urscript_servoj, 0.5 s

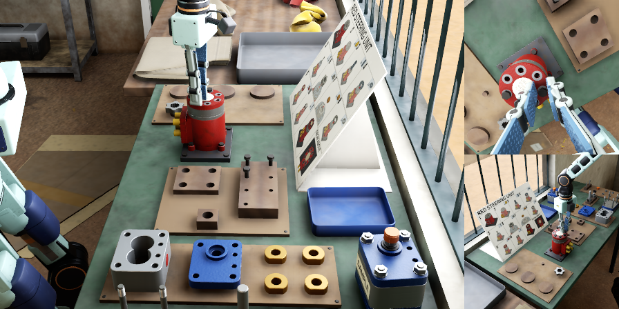R joints -12 25 -11 114 7 42 29, 467 28 970, 0 0 -100, -53 -85 0, 19. Torso joints 400. Base. Camera 314 -1095 1527, 16 83 -53, 98 -21 -2
servoj([-0.2174, 0.4329, -0.1861, 1.9870, 0.1223, 0.7331, 0.5139])
rq_move(220)
set_torso([0.400])
set_base([0.000, 0.000, 0.0000])

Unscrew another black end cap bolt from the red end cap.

servoj([-0.4422, 0.4536, -0.4606, 2.0100, 0.3004, 0.7473, 1.5493])
set_base([0.000, 0.000, 0.0001])
